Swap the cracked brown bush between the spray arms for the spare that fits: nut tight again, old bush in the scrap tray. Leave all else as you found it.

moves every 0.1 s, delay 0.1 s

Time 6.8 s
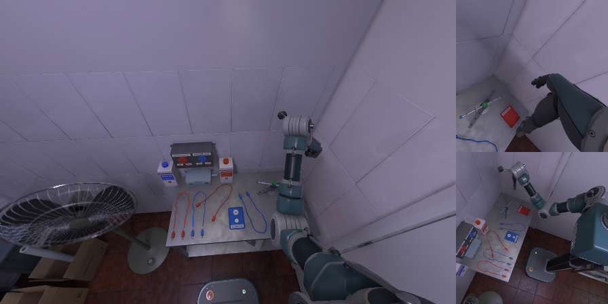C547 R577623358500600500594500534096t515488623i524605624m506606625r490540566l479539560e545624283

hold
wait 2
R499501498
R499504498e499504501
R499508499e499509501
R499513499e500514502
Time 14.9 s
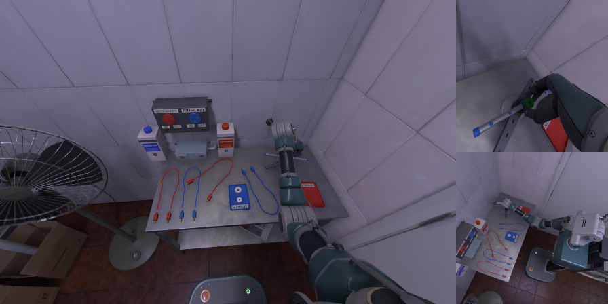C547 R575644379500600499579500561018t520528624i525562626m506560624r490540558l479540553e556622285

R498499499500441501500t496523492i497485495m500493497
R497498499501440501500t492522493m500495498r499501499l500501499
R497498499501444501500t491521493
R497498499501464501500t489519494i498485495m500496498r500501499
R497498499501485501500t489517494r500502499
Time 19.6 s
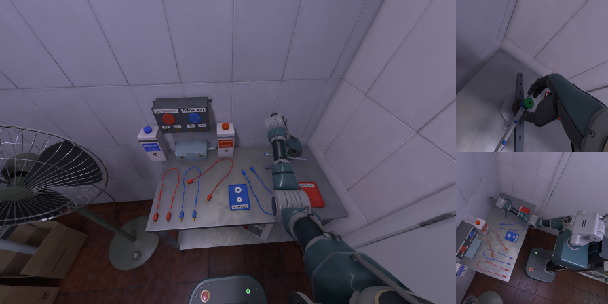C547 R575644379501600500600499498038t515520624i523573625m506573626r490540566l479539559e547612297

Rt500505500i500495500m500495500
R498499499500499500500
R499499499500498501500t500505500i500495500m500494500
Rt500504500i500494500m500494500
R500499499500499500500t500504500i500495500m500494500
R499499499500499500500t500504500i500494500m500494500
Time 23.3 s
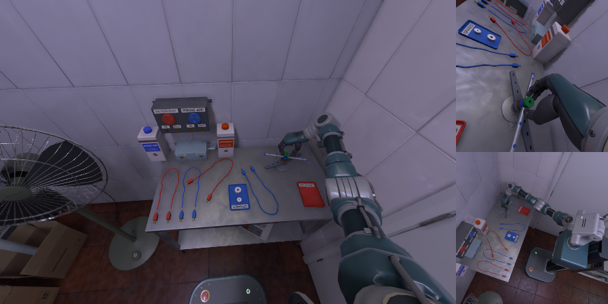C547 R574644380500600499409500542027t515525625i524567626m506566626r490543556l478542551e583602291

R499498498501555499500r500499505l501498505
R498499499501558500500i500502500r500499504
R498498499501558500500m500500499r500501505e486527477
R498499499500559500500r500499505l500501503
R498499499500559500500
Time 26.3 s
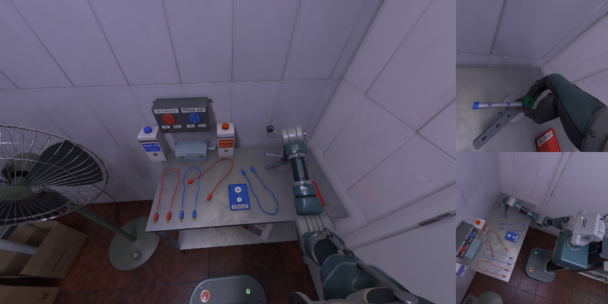C547 R575644380501600499548501588020t516529624i524565625m506563625r490540562l479539556e569622279

R500499500501441501500r500500497l500500498
R500499499500441501500i499495499l500500498
R500499499500441501500
R500499500500442502500r500501498l500501498
R499499500500443502500
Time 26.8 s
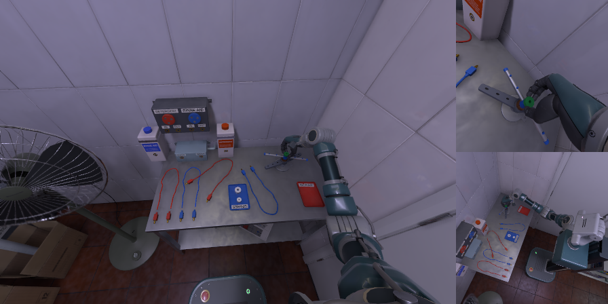C547 R574644380501600500448501585019t515530624i524565625m506563625r491540559l479539553e584610282

R499499499500448502500
R499499499500453501500i499494498r499501499l500501499
R498499499500462500500
R498498499500478500500
R499498498500492500500r500501499l500501499
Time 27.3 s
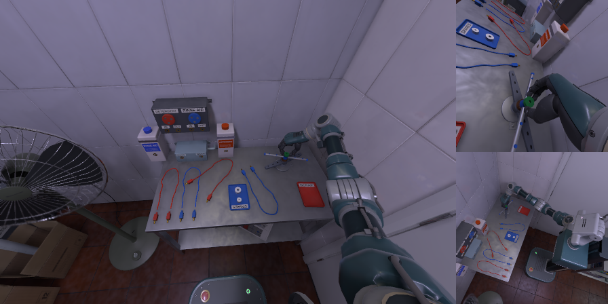C547 R574644380500600500402500521019t515530624i524564625m506563625r490541557l478541552e580592300

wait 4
R499498498
hold
hold
Rt500507498i499496499m500496499r500501500
R499498498500501500500t500502500i500499500m500499500r500501500
R499498498500503500500t500499500i500501500m500501500r500499500
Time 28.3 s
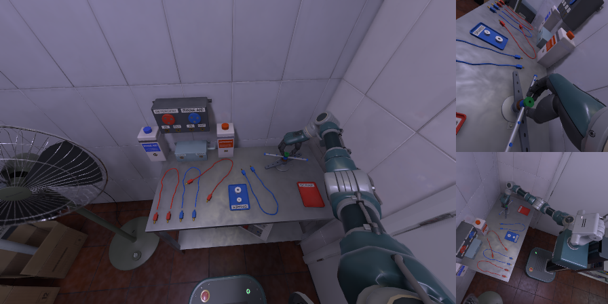C547 R574644380500600500402500519020t515530624i524565625m506563625r490542556l478542551e580592300

R499499498500508500500t500499500i500501500m500501500r500499500
R500499498500523500500t500498500i500502500m500502500
R500499498500538500500t500498500i500503500m500503500
R500499497501549499500t500493500i500507500m500507500r500499502l500499501
R499499498501555499500m500507500r500499506l501497503e505538459
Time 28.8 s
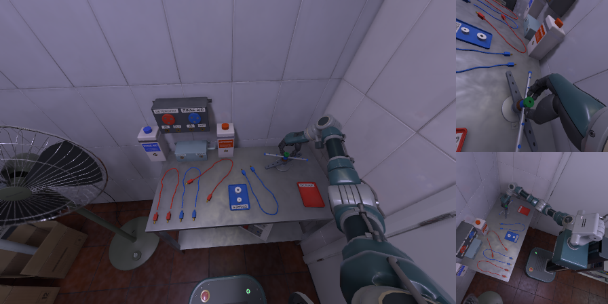C547 R575644380500600500416500555026t515527624i524568625m506567625r490542556l478542551e585605287

R498499498500558500500i500504500m500505500l500499504
R497499499500559500500l500499503
R497499500501559500500r500500502l500499506e478524487
R498499500501559500500r500500502
R498499499500559500500r500500502
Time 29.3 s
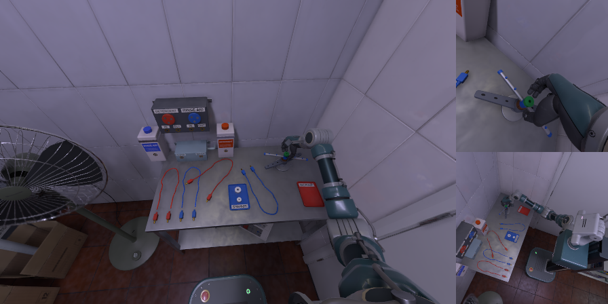C547 R574643380500600501504499600038t515521624i524573625m506573625r490541563l478539557e577619276

R498499499499559499500r500500502
R498499500499559499500r500500502
R498499500499559499500
R498499499499559499500
R497499499499559499500
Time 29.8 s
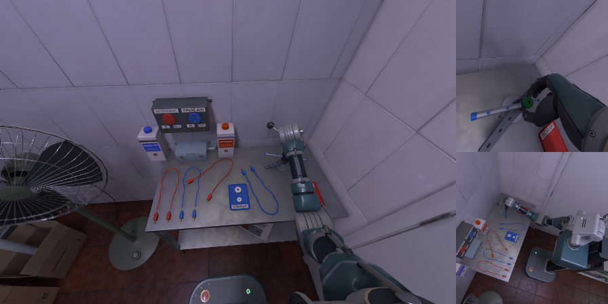C547 R575643379499600501588500547038t515521624i524573625m506573625r490540565l478539559e556619289

R497498499499544499500
R497498499499522499500
hold
hold
hold
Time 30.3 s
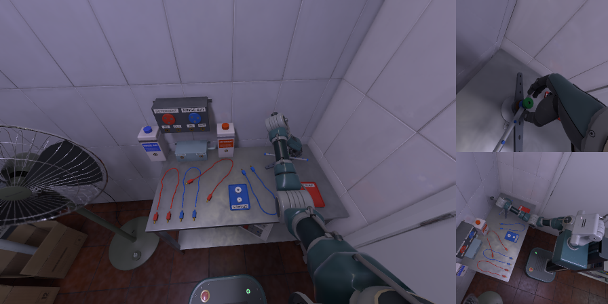C547 R575643379500600501600500498038t515521624i524573625m506573625r490540566l478539559e549612297

hold
hold
R498500500
hold
hold
hold
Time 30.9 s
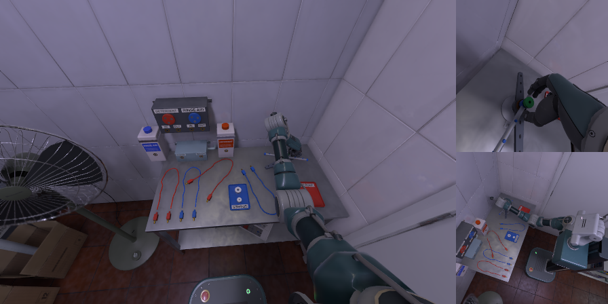C547 R574643379500600500600500499038t515521624i524573625m506573625r490540566l478539559e549612297

Rt500504500i500497500m500496500
R499499500500499500500t500505500i500495500m500495500
Rt500505500m500495500
R499499499500499500500t500504500i500495500m500495500
R500499499500499500500t500504500i500495500m500495500
R500499499500498500500t500504500i500495500m500495500
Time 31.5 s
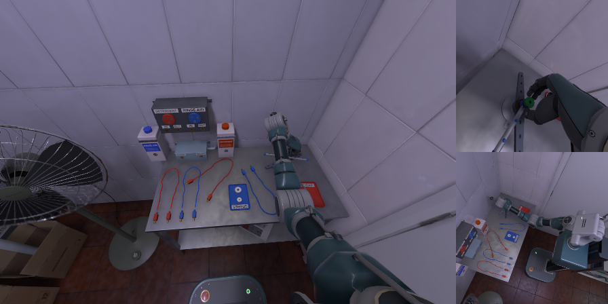C547 R574643380500600500600500500024t515527624i524566625m506566626r490540566l478539559e549612297

R499499499500498500500t500504500i500495500m500499500
R499499499500493500500t500499500i500497500
R499500499500475500500t500505499m500497499
R500500499500455500500t501510497i499496498m500494497r500500497l501501498e529523469
R500500498500444500500l501501497
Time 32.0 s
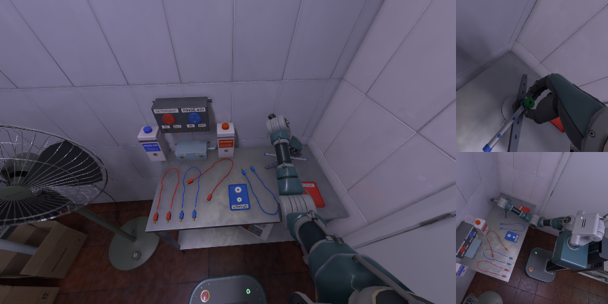C547 R574643380500600499594500534020t515529624i524564626m506564625r490541565l478539559e555618290

R500499499501441500500t500510497i499495498m500495498
R500499499501441501500t499511497m500495499r500500497l501500498
R500499499500441501500t499512497i499494499l500500498
R500499499500441501500t499511497r500500497l500500498
R500499500501441501500m500494498r500500497l500500498
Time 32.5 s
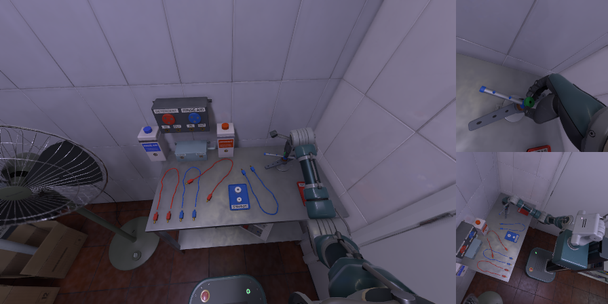C547 R574644380501600499518501598019t516530624i524564625m507564625r490540560l479540555e575620277

R500499499501442501500l500501498
R500499500500442501500t499511497r500501497l500501498
R500499500500441502500
R500499500500442502500l500501498
R500499500500448501500r499501499
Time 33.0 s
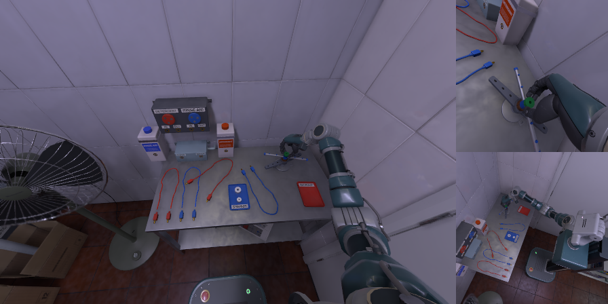C547 R574644380500600500425500566019t516529624i524563625m507563625r491541557l478541552e585606286

R499499500500454501500
R499499499500462501500
R499498499500478500500
R499498499500492500500
hold
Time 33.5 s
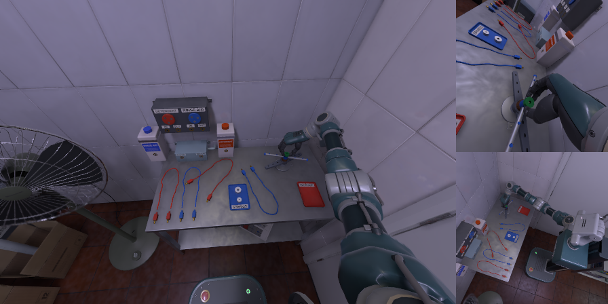C547 R574643380499600501402499519019t516529624i524563625m507563625r490542556l478541551e580592300

R499499499
hold
Rt498508498i499496499m500497499
Rt500502500i500499500m500499500
R499499499500502499500t500499500i500501500m500501500
R499499499500504499500t500499500i500501500m500501500
R499500499500510500500t499498500i500502500m500502500
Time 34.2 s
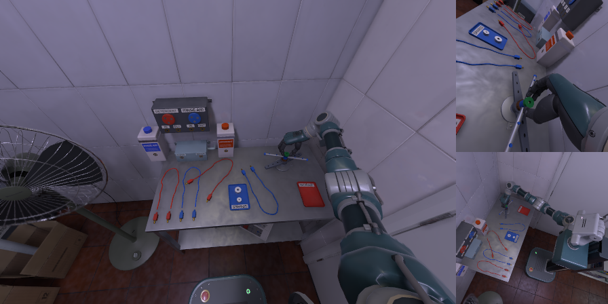C547 R574643380500600500402500521022t517527624i525565626m507564625r490542556l478541551e580593300

R499500498500525500500t500498500i500503500m500503500
R500499498500539500500t499493500i500508500m500508500r500499502l500499501
R500499497500549500500t499492500i499507500l500499504
R499498498500555500500t499495500r500499506l500499503e506534461
R498499498500558500500t499499500r500499504l501499506
